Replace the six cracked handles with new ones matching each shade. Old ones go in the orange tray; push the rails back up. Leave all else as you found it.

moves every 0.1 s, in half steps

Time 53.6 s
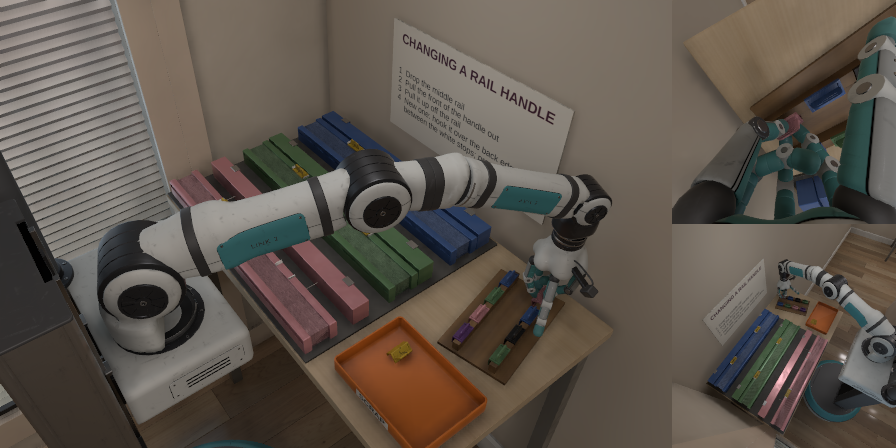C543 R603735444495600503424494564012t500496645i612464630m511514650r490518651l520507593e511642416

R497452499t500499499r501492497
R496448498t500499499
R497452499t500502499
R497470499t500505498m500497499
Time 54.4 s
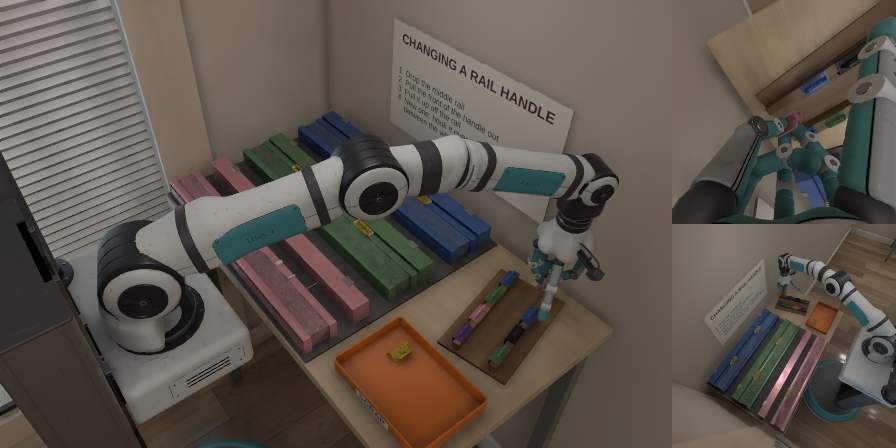C543 R602724445496600503424494565011t500493647i612464630m511511649r490515650l520507593e510635415

R447480506500518500500
R423474510499526498500
R409480512499534498500
R401484513499538498500
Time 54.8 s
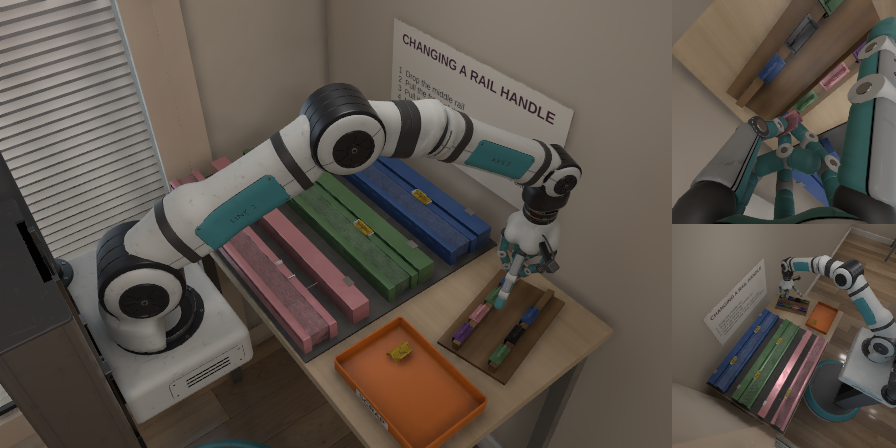C543 R588720447497600504437495578011t500493647i612464630m511511649r490515650l520507593e501614416

R396488513500540500500
R395490511498542501500
R395492514498542501500
R395492514500540500500
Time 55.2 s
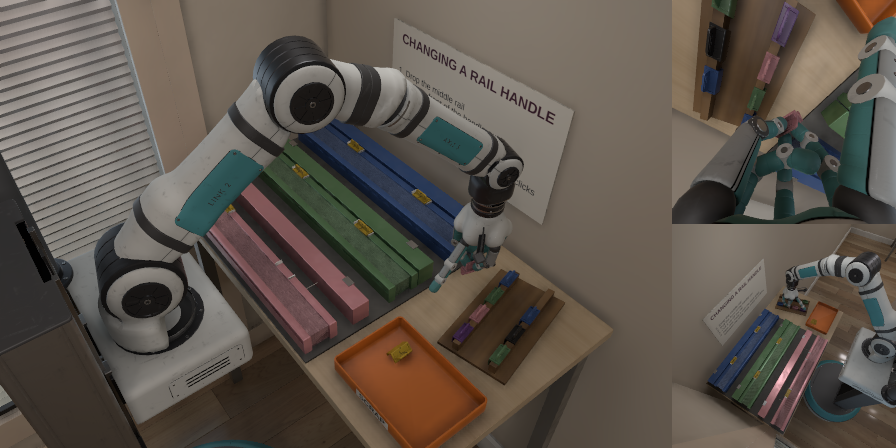C543 R563718450500600504467497594011t500493647i612464630m511511649r490515650l520507593e488597416

R393494513501540502500
R395494511501542502500
R396496513501542502500
R396496513502540499500
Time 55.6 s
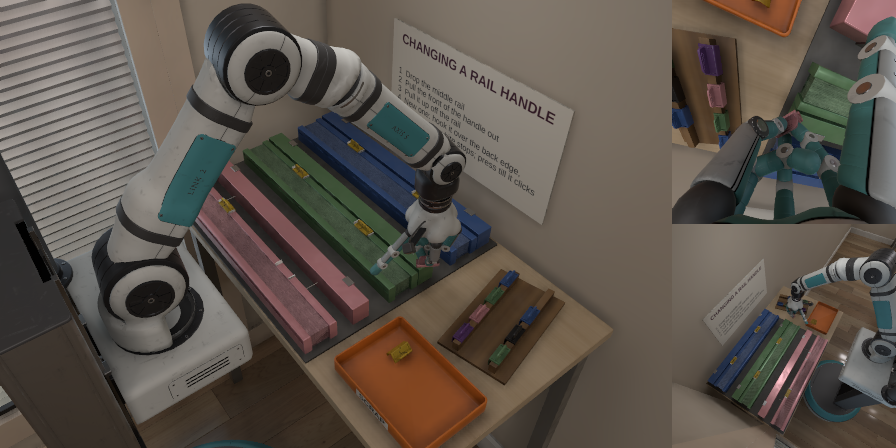C543 R540717453501600504498496600011t500493647i612464630m511511649r490515650l520507593e474586416

R396496513502540499500
R396496513501542502500
R396498513501542502500
R395500511503540501500
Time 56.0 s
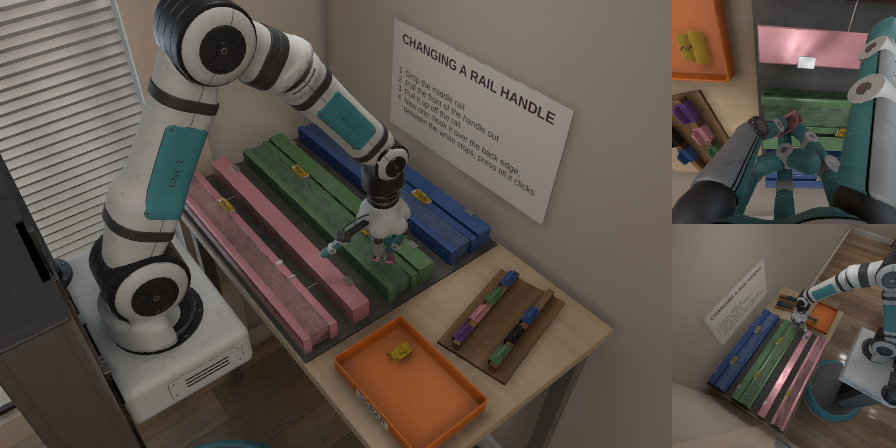C543 R518717456504600504528495596011t500493647i612464630m511511649r490515650l520507593e461579415

R395500511503540501500
R396500513503542501500
R396502513503542501500
R398504512503542501500
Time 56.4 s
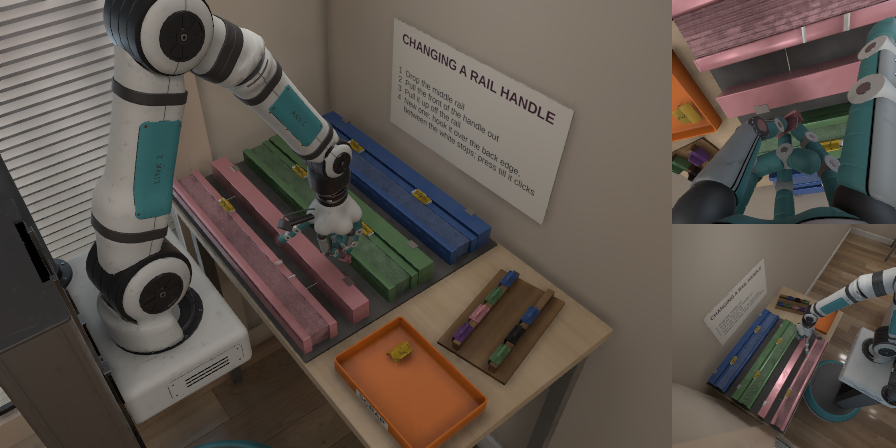C543 R495717459506600505556493582011t500493647i612464630m511511649r490515650l520507593e449574413

R398504512504542502500
R404504510504538502500
R413506509503534501500
R435508507503528501500
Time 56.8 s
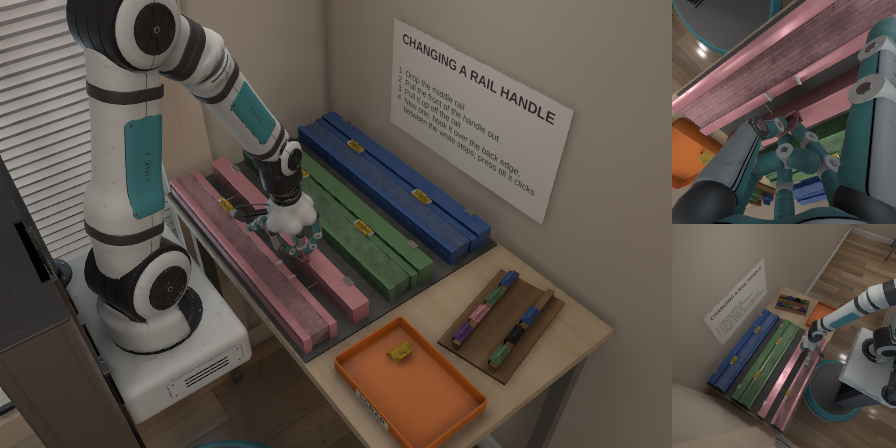C543 R475719462507600505576491564011t500493647i612464630m511511649r490515650l520507593e440572411

R457506504503520501500
R478504500501510502500
R492500498501504502500
R499500498
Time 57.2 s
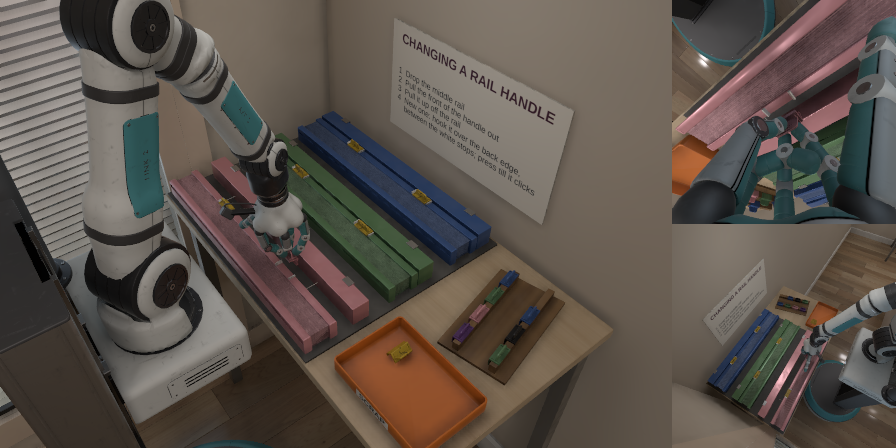C543 R471720462507600505581491559011t500493647i612464630m511511649r490515650l520507593e439572411

R499500498501500502500
hold
R501498497
hold
hold
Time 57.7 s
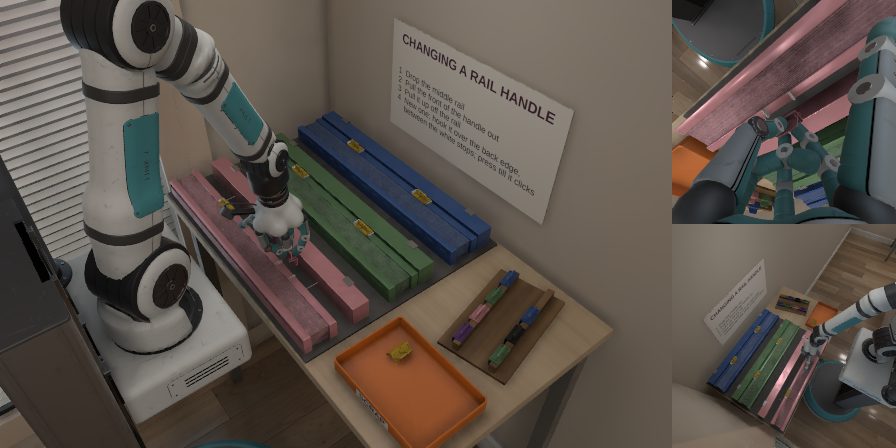C543 R471720462507600505581491559011t500493647i612464630m511511649r490515650l520507593e439572411

hold
hold
hold
R502498496
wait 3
R501520497
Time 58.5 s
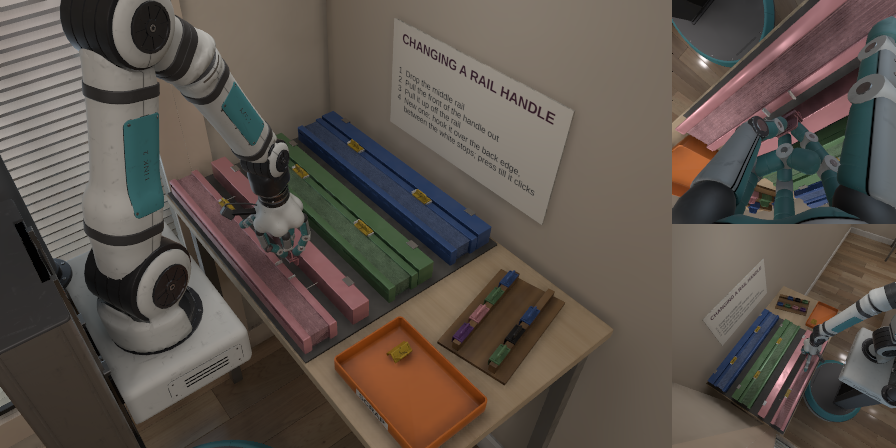C543 R471720462507600505581491559011t500493647i612464630m511511649r490515650l520507593e439572411

R502538496
R502540496
R502532496
R496520493
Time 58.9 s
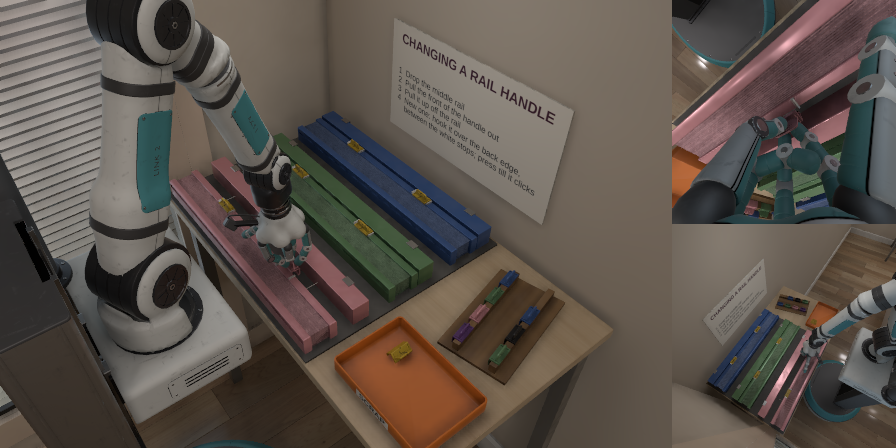C543 R471727462507600505580491559011t500493647i612464630m511511649r490515650l520507593e443575418

R491510489
R487502487
R485502488
R492504491
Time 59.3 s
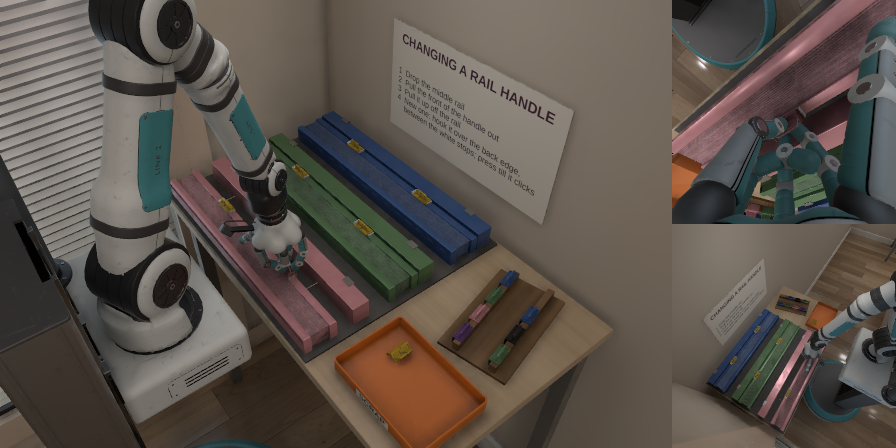C543 R469729460507600506580491559011t500493647i612464630m511511649r491516650l520507593e443575419

R496510493t500504496
R501516497t500503497
R501524497t500503497m500498500
R499530496t500507495
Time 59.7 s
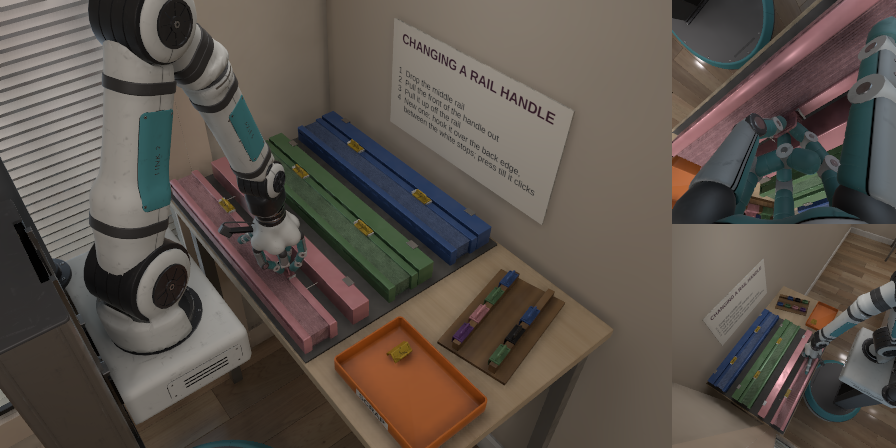C543 R469729461507600507580490559011t500491646i612464630m511509648r490514650l520507593e443575420

R500534493t500509494
Rm501500501
hold
hold
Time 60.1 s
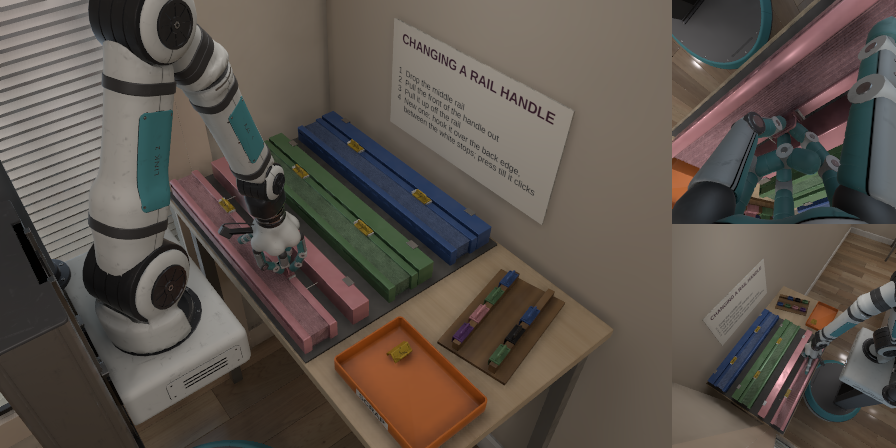C543 R469730461508599508580489558011t500490646i612464630m511509647r490514649l520507593e444575420

R499520496
R499506498
R499500498
R501494497t500508495
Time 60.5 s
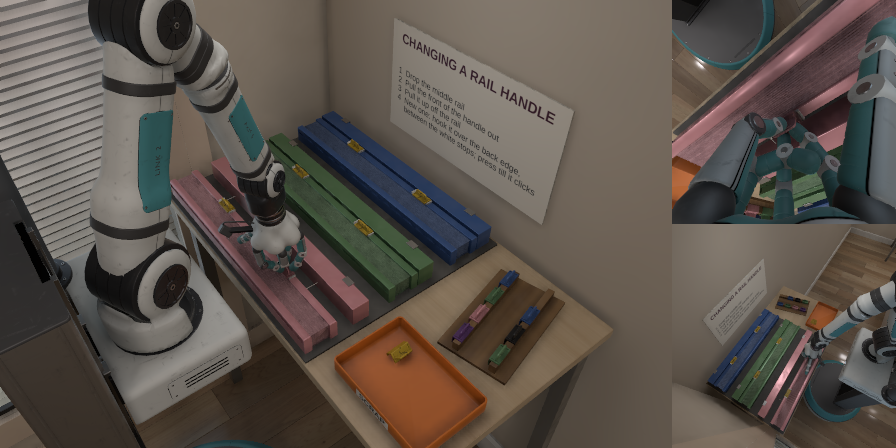C543 R469729461507600506580491559010t500492645i612464630m510510648r490515650l520507593e443575419

hold
R502496499
hold
Rr501495498
Rt500495500m502503500r500501500
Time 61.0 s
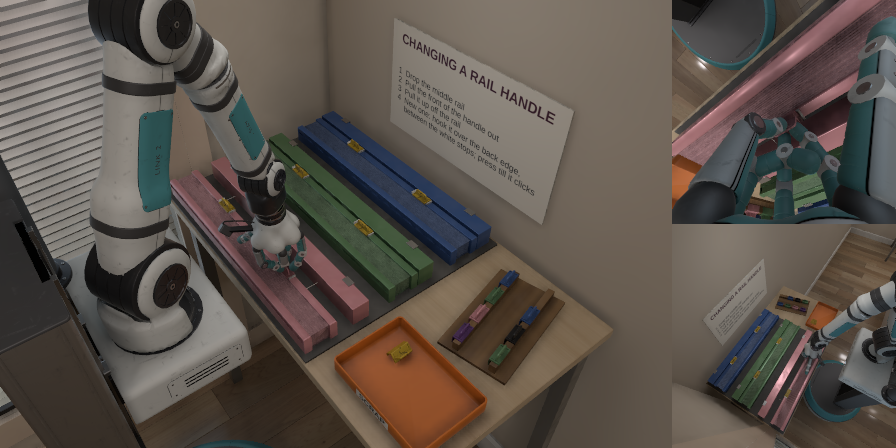C543 R469729461507600505580491559010t500492645i612464630m510510648r490515650l520507593e443575419

Rr500501500
hold
Rt500495500m502503500
Rt500495500m501504500r497502500
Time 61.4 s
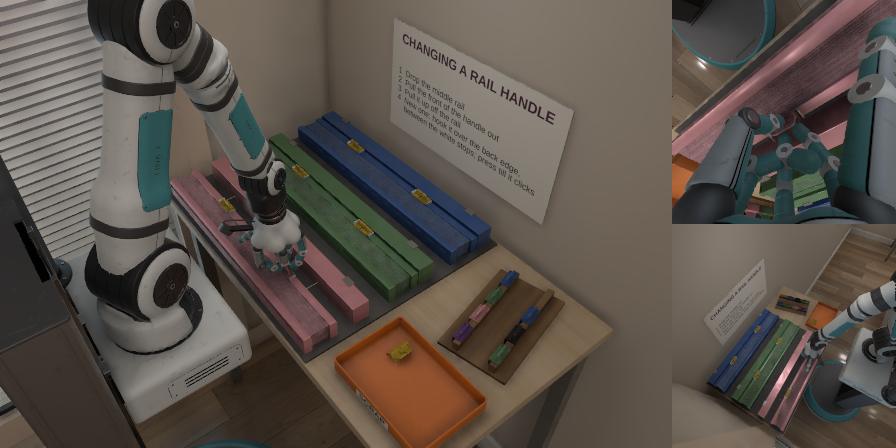C543 R469729461507600506581491559017t500486644i612464630m513513648r490516650l520507593e443575419

Rt500493501m500504500r497502500
Rt500493502m500504500r497502500
Rm501504500r498503500
Rr498503500
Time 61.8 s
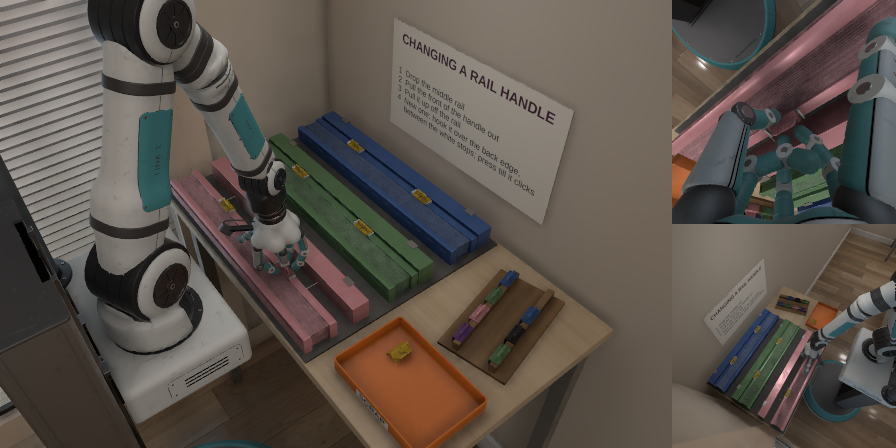C543 R469729461507600505581491559027t500479646i612464630m513517648r487518650l520507593e443575419

Rr498503500
Rm500501499r498503500
hold
Rm500500499r500501499
R501494497t500499500r502497497l489496526
R501478497t500497500m501501499r501499497l438480558
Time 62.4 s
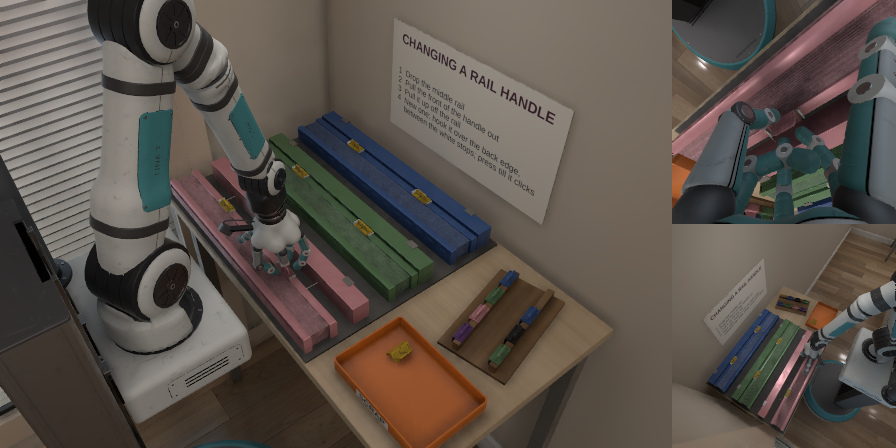C543 R469729461507600505580491559030t500478646i612464630m513518647r486520649l519506598e443575419

R496460501l376460538
R482456519
R466462544l423475486
R453472567
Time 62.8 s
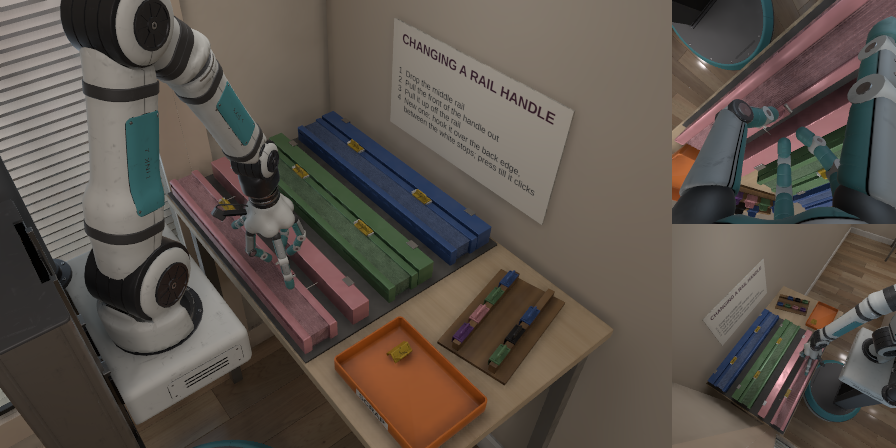C543 R465720466507600506581491559032t500475646i612464630m514519646r486520647l403469641e437572413

R443478578l488496491
R439484583l491497492
R438490581l492498493
R440494580
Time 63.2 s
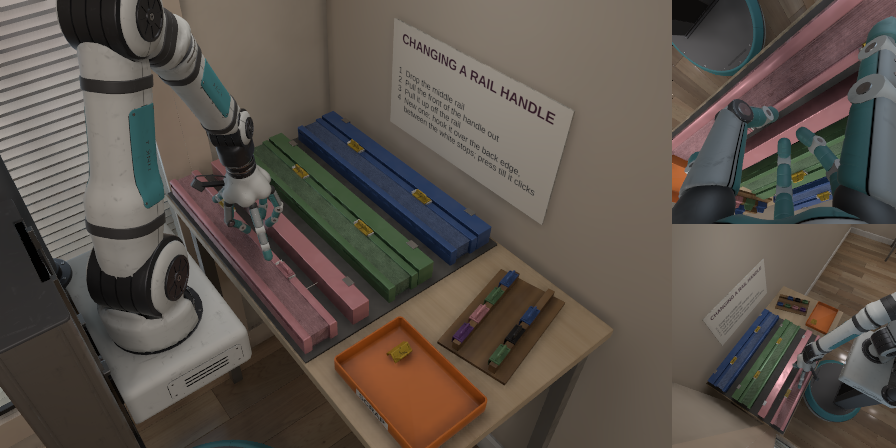C543 R452717483507600505580491559032t500475646i612464630m514519646r486520647l390464631e434574420

R441496582l498499498
R439500583
R440504580
R444506575
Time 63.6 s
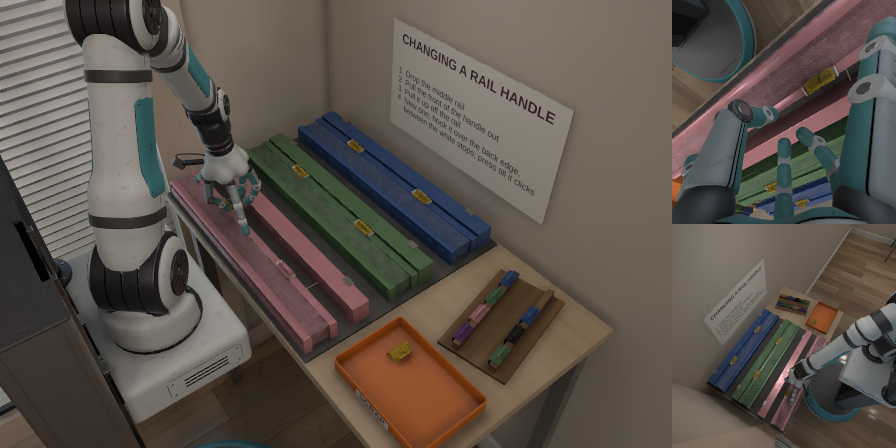C543 R439717501507600505581491559032t500475646i612464630m514519646r486520647l388463629e430578431

R452508565
R465510545
R479508526
R489504512
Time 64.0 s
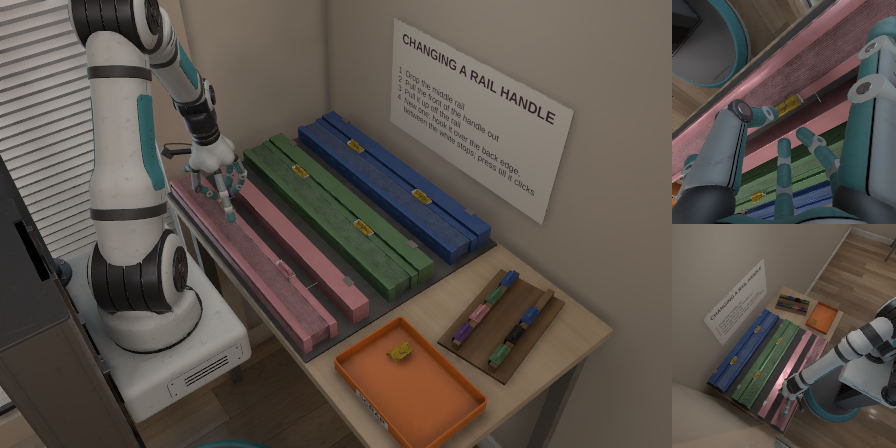C543 R431719512507600505581491559032t500475646i612464630m514519646r486520647l388463629e427583439

hold
R500500500
hold
hold
hold
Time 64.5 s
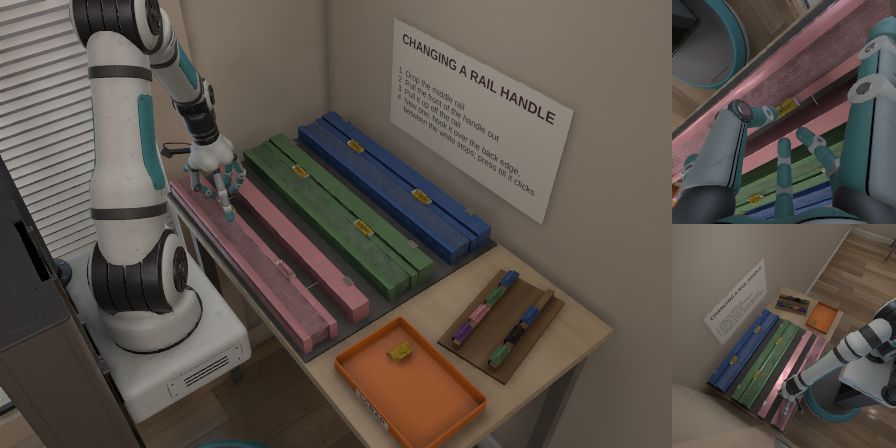C543 R430720513507600505581491559032t500475646i612464630m514519646r486520647l388463629e427583440

R501520497t500503500m498498500r502497500
R501540497t500504500m498497500r503496500
R502542499t500504500m498497500r503496500
R502532499t500504500m497496500r503495500
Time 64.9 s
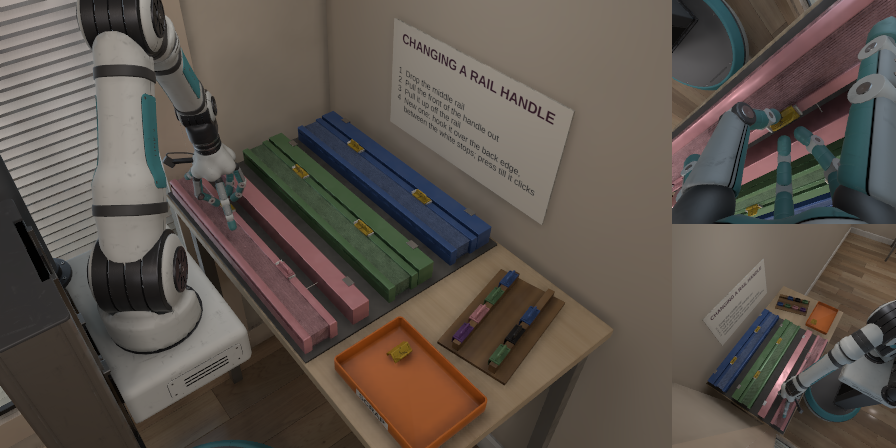C543 R431727514507600505580491559025t500479646i612464630m512517646r488516647l388463629e427586444

R501520497t500504500r503495500
R499510496t500504500m497496500r503495500
R499504496t500504500m497496500r503495499
Rt500504500m497496500r504495499
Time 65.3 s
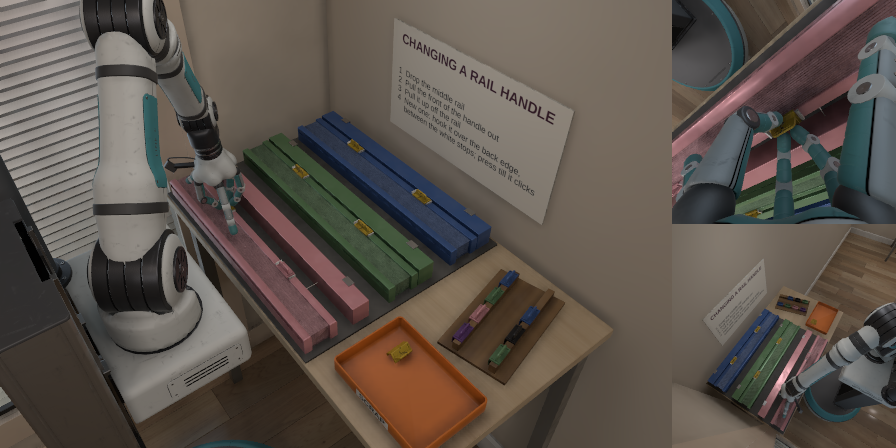C543 R431730513507600506581491559014t500484646i612464630m509513647r492512647l388463629e427587446

Rt500504500m497496500
Rt500505500m497496500r503496500
Rt500505500m497496500r503496500
Rt500505500m497495499r503496500
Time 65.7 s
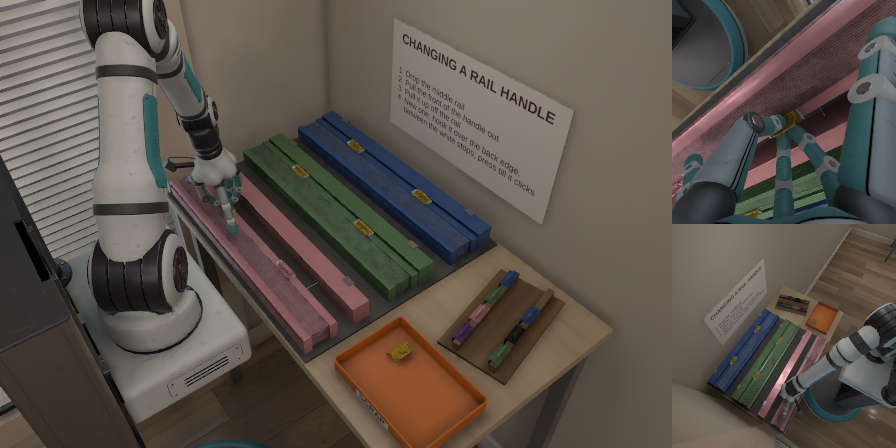C543 R431730514507600506581491559006t500489647i612464630m507510647r493508647l388463629e427587446

Rm496494500r505494502
Rt500500499m495494501
Rt500509495i501500499m493492497r506492495l501500501
Rt500522484i498500501m486484484r512484482l504501504
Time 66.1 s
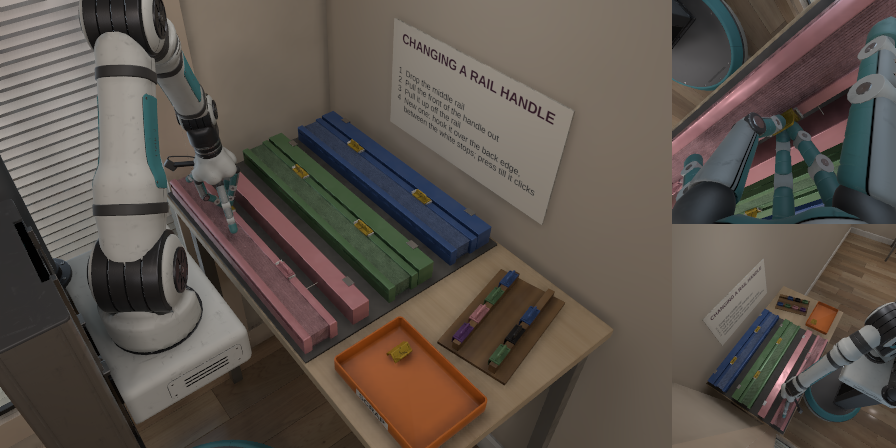C543 R431729514507600506580491559001t500490647i611464631m507506650r495505650l388463629e427587446

R499504496t500533473i496501504m480476471r519476470l506502505
R499498496t500534470i494502505m479475470r521474468l506502505
R499488496t500533472i494502505m480475472r521473471l506502505
R501482497t500531473i495502504l506502505
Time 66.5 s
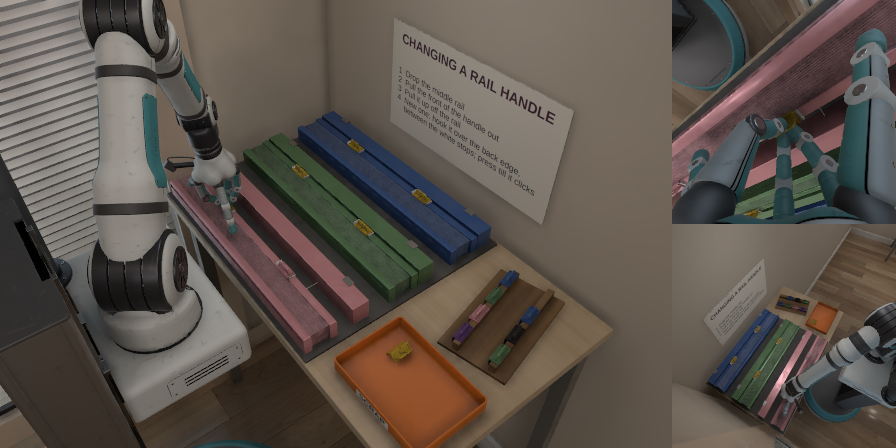C543 R431729514507600505580491559000t500493645i604466637m506506647r495506647l395465635e427587446

R501480497i495502504m480474473l506502504
Rt500531474r520472471l506502504
Rl506502504
Rl506502504
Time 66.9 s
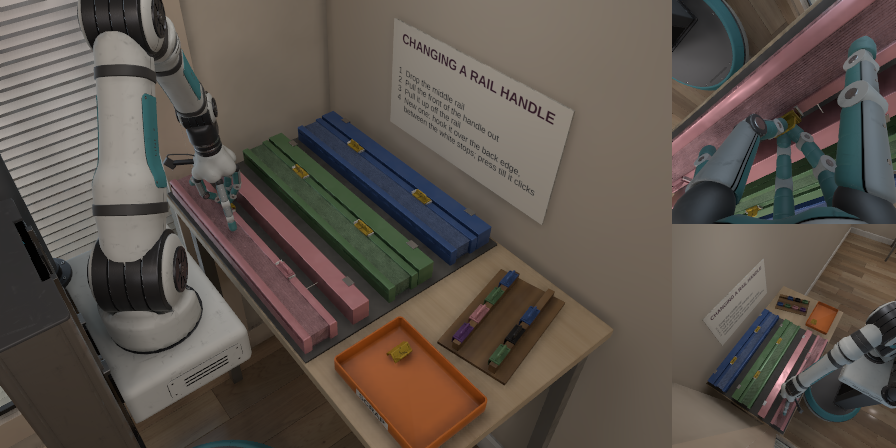C543 R431727513507600505580491559000t500494645i600468640m506507647r495506647l401468640e427586445

Rr521472470l507502504
R501500497
R502504499
R507504503t500530474m481473473l503501501
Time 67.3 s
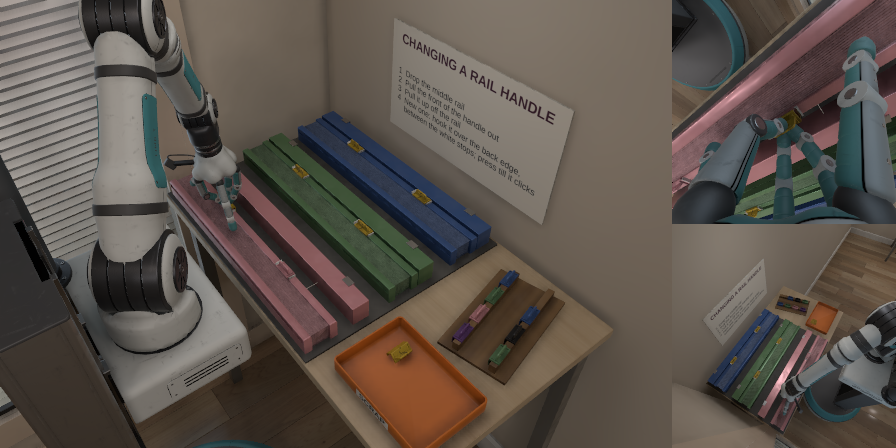C543 R431728514507600505580491559000t500494645i600468640m506507647r495506647l408470644e427587445

R511500505
R511494505l503501501
R507488503
R503470501
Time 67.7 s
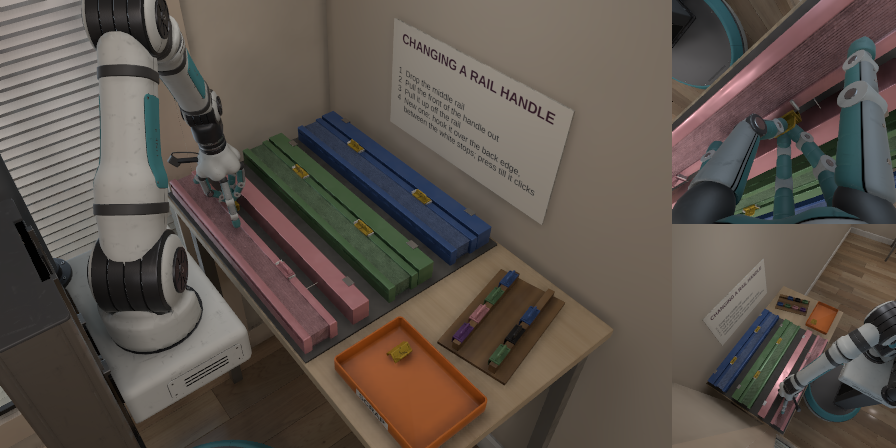C543 R433727515507600505580491559000t500494645i600468640m506506647r495506647l411471645e428587445

R501456497
R499460496
R498474497
R499486498t500530475m481474474r521471469
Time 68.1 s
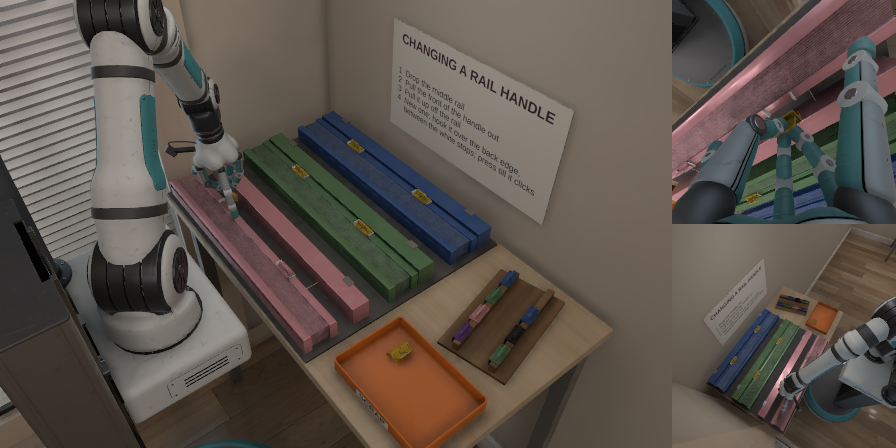C543 R433720515507600506581491559000t500494645i600468640m506506647r495506647l411471645e428584441

hold
hold
hold
R519494478500490500500
R538490456497480499500
